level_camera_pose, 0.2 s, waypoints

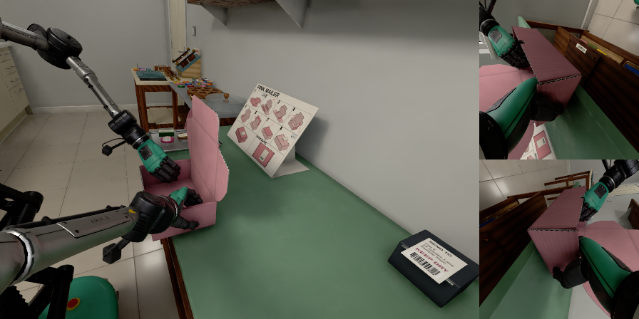R -77 423 417, 60 74 31, -46 0 89, 20, tips 16 37 120, 20 74 124, 4 71 124, -13 73 122, -27 74 109. L -197 433 632, 54 73 41, -44 -18 88, 4, tips 12 -44 124, 20 -63 124, 4 -62 124, -12 -60 121, -28 -61 109. Base. Camera 457, 5 49 87, 100 -9 0
R481606354560574531454500589020t500500500i500500500m500500500r500500500l500500500 L451608408554573541456482588004t500500500i500500500m500500500r500500500l500500500 B500500500

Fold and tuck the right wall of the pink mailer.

R481604353558574534454495589002t503519493i500484497m501487498r500494500l500497500 L450610409553574541456483588000t510467482i500512496m499506498r500503499
